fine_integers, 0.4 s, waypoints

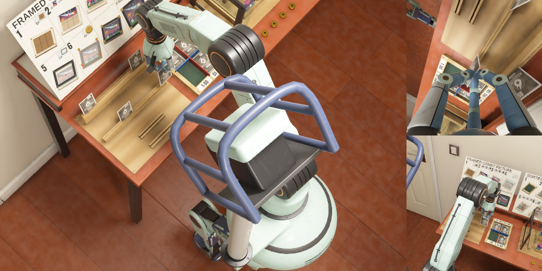R 467 24 115, -21 -3 -98, 96 16 -21, 0, tips 0 -9 146, 5 3 146, -6 3 146. Base. Camera -124 543 1675, 20 -29 -94, -63 -77 10
46702,2377,11473,-19355,-22785,2330,0,0,-908,14588,549,303,14622,-620,329,14589,0,0,0

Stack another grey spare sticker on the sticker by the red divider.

42151,-11192,12505,-19952,-23327,837,49,0,-165,14200,-490,-267,13907,415,-226,13968,-6,15,-1
